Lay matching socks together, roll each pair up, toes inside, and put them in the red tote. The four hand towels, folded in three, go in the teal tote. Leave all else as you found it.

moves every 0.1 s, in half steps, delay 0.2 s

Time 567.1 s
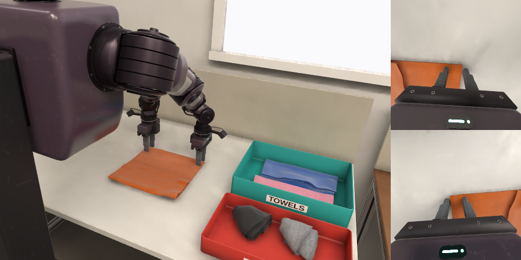C526 R513669517500600500460500408029e493565449 L458669541500600499540501591035e418563486

L497500495
R500504493500500500497
L497498495500500500508
R499502491502500499497
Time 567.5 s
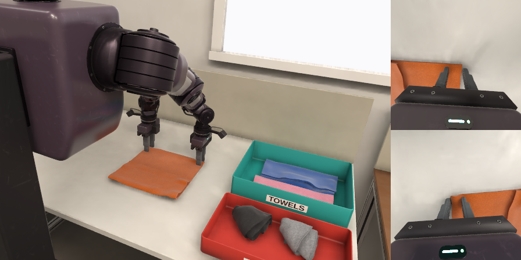C526 R513669517500600500460500408026e493565449 L458669541500600499540500592034e417563486

L498500497502500499497
R500504493500502500497
hold
R498502494502500499497 L497498495500500500508
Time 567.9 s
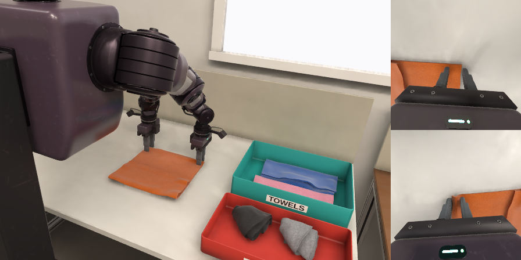C526 R513669517500600500460500408021e494564449 L458669541500600499540501592033e417563486

L497500495500500500497
R500504493500500500497
hold
R499502491500500500497 L497498495503500500496
